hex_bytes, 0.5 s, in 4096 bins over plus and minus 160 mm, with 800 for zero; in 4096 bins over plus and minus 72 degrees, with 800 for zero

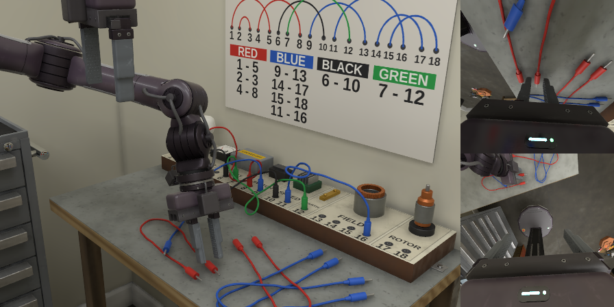R -156 133 634, 0 100 0, 52 0 -85, 110. L -37 482 794, 18 94 -31, 86 1 51, 24. Base. Camera 512, 0 34 94, 100 0 0

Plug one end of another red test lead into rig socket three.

8008008008008008000008417FE8A3800800800FFA800800800
